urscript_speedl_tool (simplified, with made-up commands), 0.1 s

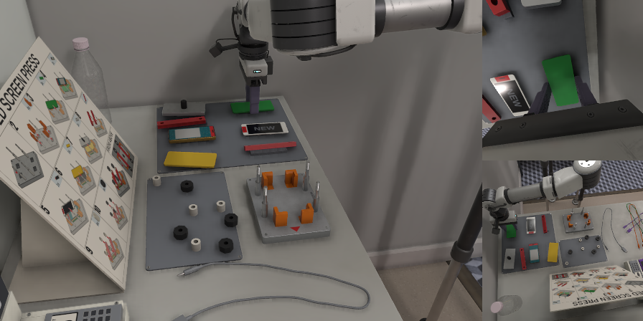R 26 497 963, 0 100 0, -15 0 99, 46. Base. Camera 1268, 0 57 82, 100 0 0

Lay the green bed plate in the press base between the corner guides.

speedl(in_tool([-0.001, -0.092, -0.030, 0.00, 0.00, 0.44]), a=5)
rq_move(158)
set_base([0.000, 0.000, 0.00])
